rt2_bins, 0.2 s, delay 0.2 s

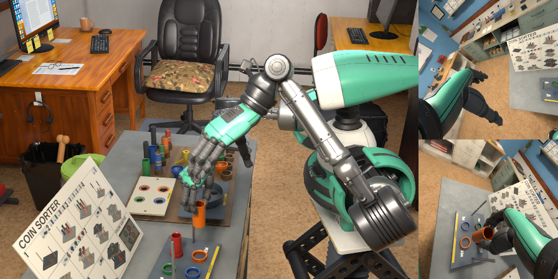R 443 50 199, 0 0 -100, 76 65 0, 27, tips 16 25 124, 24 68 125, 6 67 125, -10 42 56, -22 42 51. L 425 332 480, 0 -1 -100, -96 -26 0, 96, tips 15 12 123, 21 -106 124, 4 -106 125, -13 -107 122, -28 -104 102. Base. Camera 548 1185 977, -10 -89 -45, -99 11 1

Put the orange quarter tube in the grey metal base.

0 128 128 103 128 127 131 223 128 128 128 128 128 128 128 128 128 128 128 128 128 128 128 128 128 128 128 128 128 0 128 128 128 128 128 128 128 128 128 128 128 128 128 128 128 128 128 128
